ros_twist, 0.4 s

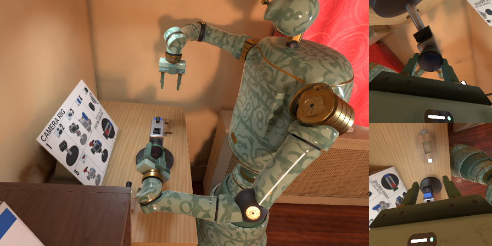R 400 -246 282, 1 0 -100, -100 8 -1, 60. L 466 43 156, -9 -100 1, 76 -6 64, 55. Base. Camera 514 678 734, -18 -80 -57, -98 13 13

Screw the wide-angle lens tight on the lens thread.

right_twist: {linear: {x: 0.000, y: 0.000, z: 0.000}, angular: {x: 0.00, y: 0.00, z: 0.00}}
right_gripper: {position: 0.060}
left_twist: {linear: {x: -0.001, y: 0.000, z: -0.001}, angular: {x: -0.16, y: -2.00, z: 0.03}}
left_gripper: {position: 0.053}
cmd_vel: {linear: {x: 0.000, y: 0.000}, angular: {z: 0.000}}
